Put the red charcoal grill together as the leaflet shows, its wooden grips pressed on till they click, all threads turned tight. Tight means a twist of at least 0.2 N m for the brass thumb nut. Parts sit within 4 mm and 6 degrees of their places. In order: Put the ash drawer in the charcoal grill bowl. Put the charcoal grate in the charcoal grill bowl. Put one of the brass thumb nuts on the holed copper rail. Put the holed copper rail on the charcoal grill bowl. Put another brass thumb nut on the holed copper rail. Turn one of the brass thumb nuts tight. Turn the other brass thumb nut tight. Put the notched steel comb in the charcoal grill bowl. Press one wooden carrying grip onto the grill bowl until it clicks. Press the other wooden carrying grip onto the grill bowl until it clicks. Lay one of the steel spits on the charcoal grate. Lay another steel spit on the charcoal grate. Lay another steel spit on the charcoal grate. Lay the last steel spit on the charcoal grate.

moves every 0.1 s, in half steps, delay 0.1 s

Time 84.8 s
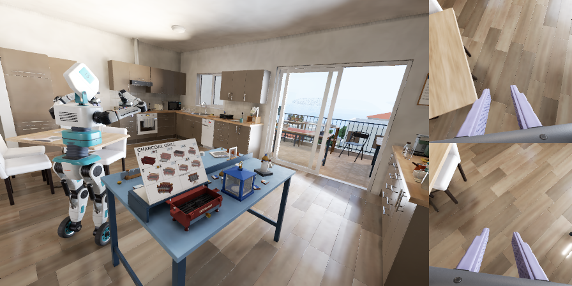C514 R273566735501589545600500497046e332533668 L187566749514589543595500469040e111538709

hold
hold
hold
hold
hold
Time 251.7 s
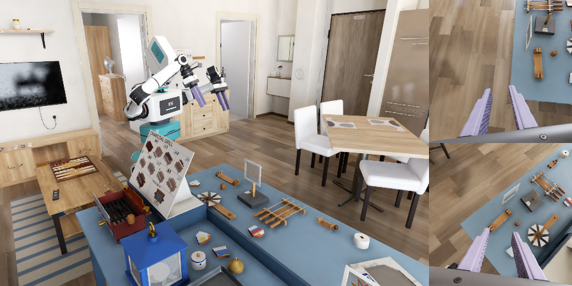C520 R480582627544589489476500403044e396560594 L517602685534589469434500425034e509570771

B483501434
B483501433
R498500500 L498500500 B484501436
L500500500 B486501444
B489501455
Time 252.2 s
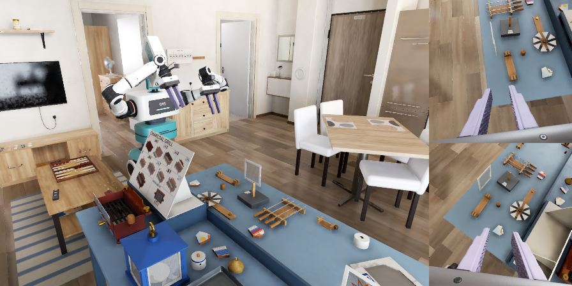C520 R448582614540589478453500412044e360560602 L499602660526589462417500444034e513570746

R504500501 B493500469
B497500485
R504500501 L504500501
hold
L502500502
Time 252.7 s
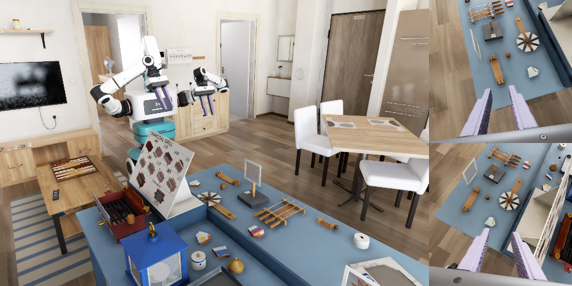C520 R439582612538589475446500416044e352560606 L493602654523589460413500451034e513570741

hold
hold
hold
R512524502
R522552504498498498500
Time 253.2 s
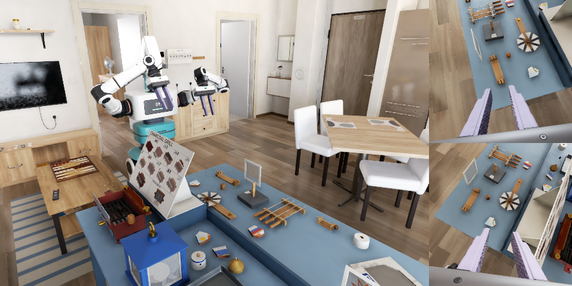C520 R439582612538589475446500416044e353560606 L493602654523589460413500451034e513570741

R531578508497498495500
R535590509497498493500
R539594510497496493500
R539596510
R539598510499498496500
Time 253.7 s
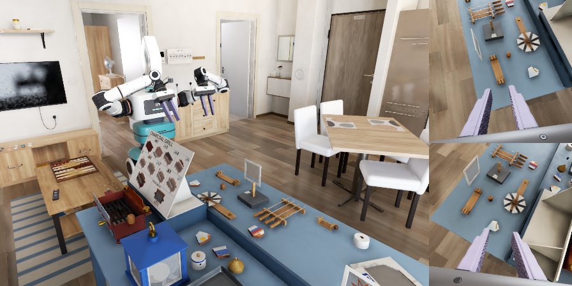C520 R448605614542587474448500415044e356572601 L493602654523589460413500451034e513570741

R541596510497498493500
R539594510497496493500
R539596510497496493500e521540496
R539596510497498493500e523544496
R539594508497498495500e531548500
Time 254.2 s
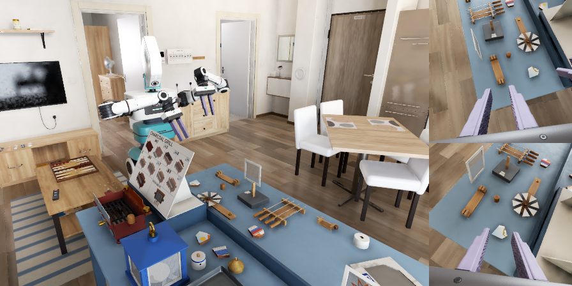C520 R459633617547584473450500413044e362584599 L493602654523589460413500451034e513570741

R539594508497496495500
R542594504497496493500
R550588494497498493500
R560582484497498493500
R571568471497496493500
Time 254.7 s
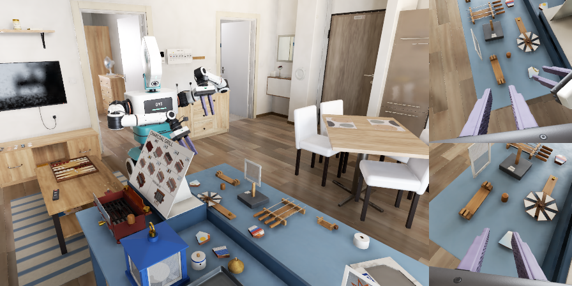C520 R472658617552581472452500412044e372599601 L492601654523589460413500451034e513570741

R576556458495496493500e537532518
R580542447495498493500e541520520
R583530441497498493503
R582522437497498493500
R578516438497498493500
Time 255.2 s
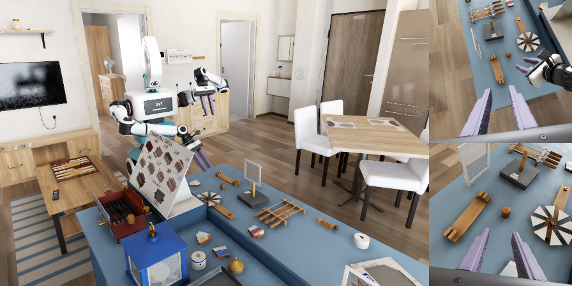C520 R492671606557577471455500411044e382606607 L493602654523589460413500451034e513571741

R563512451497498495500
R546508464497498495500
R524502480
hold
hold
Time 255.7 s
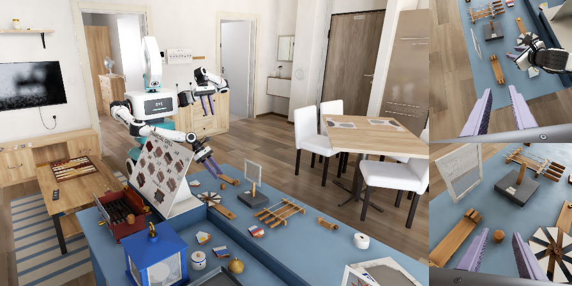C520 R506675595560575471456500410047e392610614 L493602654523589460413500451034e513571741

hold
hold
hold
R500526500
R500552500
R507564497
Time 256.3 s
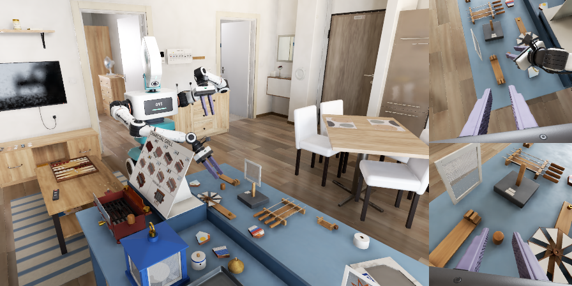C520 R507677595560574471456500410047e392611614 L492601654523589460413500451034e513571741

R516558491
R520548490
R520532490
R513516495
hold
